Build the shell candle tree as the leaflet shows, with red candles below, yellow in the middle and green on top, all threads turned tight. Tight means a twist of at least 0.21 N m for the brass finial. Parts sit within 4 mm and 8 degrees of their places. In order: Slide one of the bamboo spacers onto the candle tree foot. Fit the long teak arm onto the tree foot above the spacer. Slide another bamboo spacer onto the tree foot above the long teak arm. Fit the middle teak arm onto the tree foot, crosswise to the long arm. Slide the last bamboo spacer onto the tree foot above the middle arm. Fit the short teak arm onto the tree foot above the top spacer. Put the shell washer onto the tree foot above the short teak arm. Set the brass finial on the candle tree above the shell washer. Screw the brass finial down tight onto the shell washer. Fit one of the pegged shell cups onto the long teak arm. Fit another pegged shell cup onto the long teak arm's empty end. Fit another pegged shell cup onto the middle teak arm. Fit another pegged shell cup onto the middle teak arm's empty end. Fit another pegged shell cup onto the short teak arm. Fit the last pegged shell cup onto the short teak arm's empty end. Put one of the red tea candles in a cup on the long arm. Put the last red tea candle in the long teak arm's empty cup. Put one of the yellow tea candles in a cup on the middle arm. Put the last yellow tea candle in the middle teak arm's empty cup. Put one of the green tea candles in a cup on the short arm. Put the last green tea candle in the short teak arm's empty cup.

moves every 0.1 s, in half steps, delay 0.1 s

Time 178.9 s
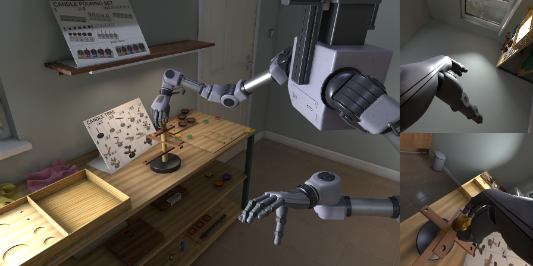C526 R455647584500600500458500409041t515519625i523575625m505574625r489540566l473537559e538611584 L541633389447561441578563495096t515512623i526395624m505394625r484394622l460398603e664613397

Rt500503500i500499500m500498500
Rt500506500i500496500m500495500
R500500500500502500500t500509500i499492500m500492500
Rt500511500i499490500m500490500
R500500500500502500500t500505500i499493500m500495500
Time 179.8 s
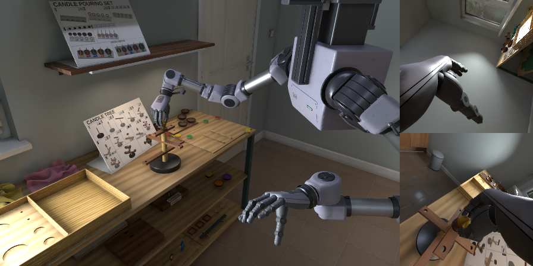C526 R455648584500600500454500411025t515526624i522567625m505565625r489540566l473537559e539611585 L541633389447561441578563495096t515512623i526395624m505394625r484394622l460398603e664613397

R500500500500536500500t502513497i500495499l500500497
R500500500500562500500r500500497
R500500498500584500500t502511497r500500497l500500498
R500500498500594500500l500500498
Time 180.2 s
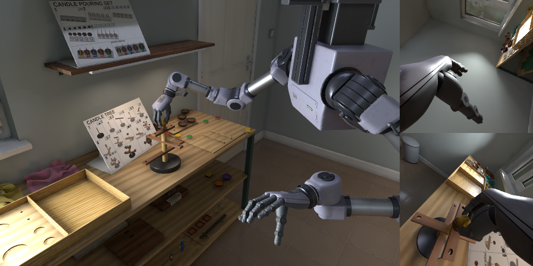C526 R455648584501600501426501433023t515528624i522567625m505565625r489540562l473537556e546616587 L541633389447561441578562495096t515512623i526395624m505394625r484394622l460398603e664613397

R498500498500596502500r500500497l500500498
R498500498502598502500
R498500498502598500500r500501497l500501498
R498500498500598500500
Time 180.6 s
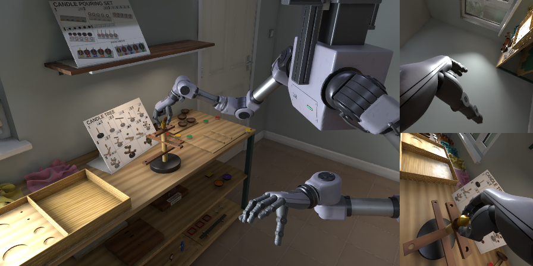C526 R455648584500600500400500498023t514527624i522567625m505565625r489540559l473537554e555626582 L541633389447561441578562495096t515512623i526395624m505394625r484394622l460398603e664613397

R498500500502596500500
R498500500502598500500r500501499l500501498
R496500497502600498500
R496500499502598498500
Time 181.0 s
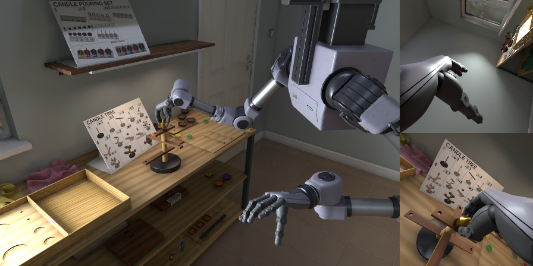C526 R455648584499600499424500565023t514527624i522566625m505564625r488541557l473539552e550631564 L541633389447561441578562495096t515512623i526395624m505394625r484394622l460398603e664613397

R498500500502596498500r500501499l500501499
R498498500502596498500
R498498500500592498500
R498498500500572498500
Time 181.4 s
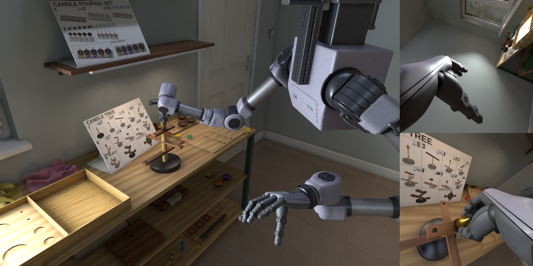C526 R455648584499600500484500599023t514527624i522566625m505564625r488543556l472540551e538625550 L541633389447561441578563495096t515512623i526395624m505394625r484394622l460398603e664613397

R498498500502550498500
R498498500502524498500
R498498500500508498500
hold
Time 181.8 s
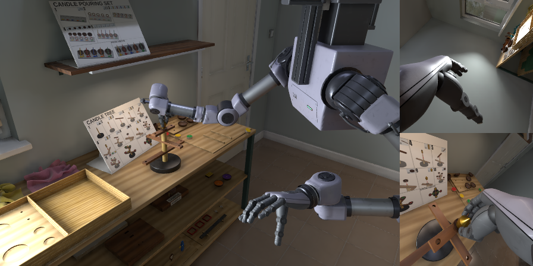C526 R455648584499600501516499599023t513527624i522566625m505564625r488543556l472540550e530618547 L541633389447561441578563495096t515512623i526395624m505394625r484394622l460398603e664613397

hold
Rt502506499i500498499m500498499
R498498502498498498500t500499500i500499500m500499500
Ri500501500m500501500
R498498500500496500500
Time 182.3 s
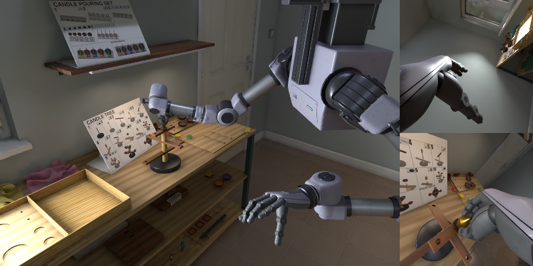C526 R455648584500600501515499599025t513526624i522567625m505565625r488543556l472540550e530618547 L541633389447561441578562495096t515512623i526395624m505394625r484394622l460398603e664613397

R498500500500494500500t501500500i500502500m500501500
R500502500498490498500t500499500m500501500
R500500500500478498500t500495500i500505500m500505500
R500500500500464500500t501493500i501506500m500510500r500498505l500499504
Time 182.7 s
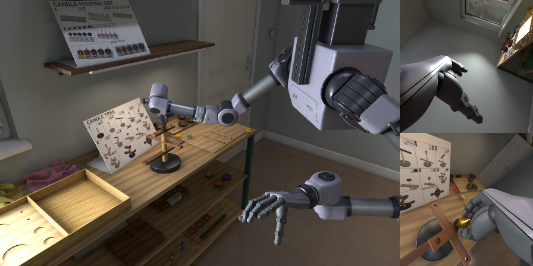C526 R454647584500600500509500600028t514524624i522568625m505567625r488543556l472540550e531618547 L541633389447561441578563495096t515512623i526395624m505394625r484394622l460398603e664613397

R502502498498440500500t501495500m500507500r500499505l501498506
R502502500498416500500t501498500r500499505l501498507
R502500500500406500500r500499506
R500500500500404500500l500500503
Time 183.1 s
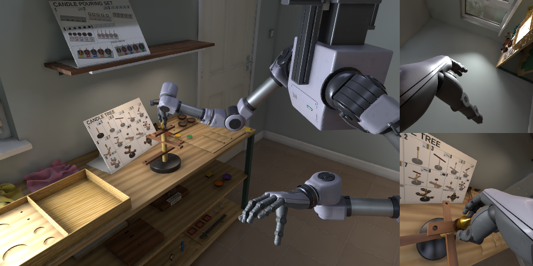C526 R455648584501600500460500591040t514519624i523574625m505575625r488541561l473538557e539626551 L541633389447561441578562495096t515512623i526395624m505394625r484394622l460398603e664613397

R500500500500404500500
R500500502498404502500
R500498500498402502500r500500501
R500498500498402500500
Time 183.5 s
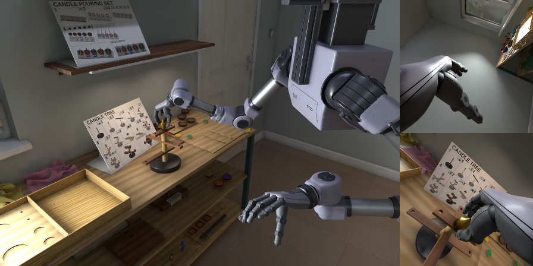C526 R455648584501600501410500543040t514519624i523574625m505575625r489540565l473538559e551631565 L541633389447561441578562495096t515512623i526395624m505394625r484394622l460398603e664613397

R500500500498402500500
R500500502496402499500
R500500502496404499500
R500498502496402499500
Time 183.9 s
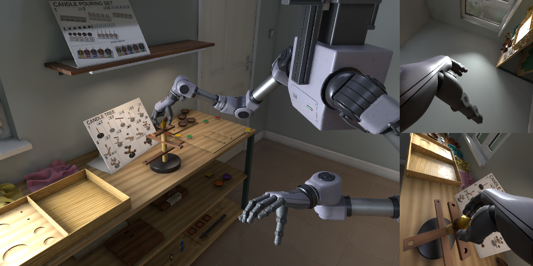C526 R455648584501600502404501471040t514519624i523574625m505575625r489540566l473538559e554625582 L541633389447561441578562495096t515512623i526395624m505394625r484394622l460398603e664613397

R500498500496402499500
R500498500498406500500
R498498502498430500500
R500498500498454500500
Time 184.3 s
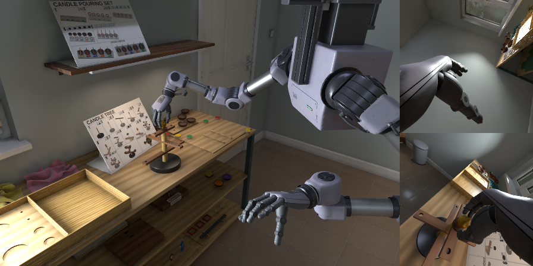C526 R455648584500600501444501417040t514519624i523574625m505575625r489540566l473538559e544615586 L541633389447561441578563495096t515512623i526395624m505394625r484394622l460398603e664613397

R500500498498476500500
hold
R500500500500498498500
hold
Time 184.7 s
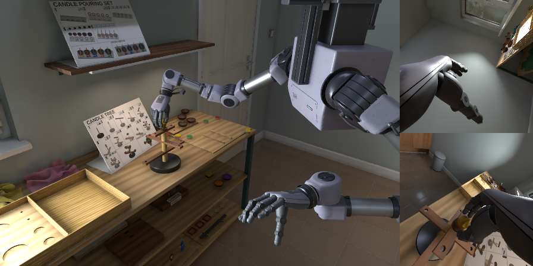C526 R455648584500600500458500409040t514519624i523574625m505575625r489540566l473538559e538611584 L541633389447561441578563495096t515512623i526395624m505394625r484394622l460398603e664613397

hold
Rt501502500i500499500m500498500
R500500500500502500500t501505500i500495500m500495500
R500500500t500509500i499492500m500491500
R500500500500502500500t500511500i499490500m500489500
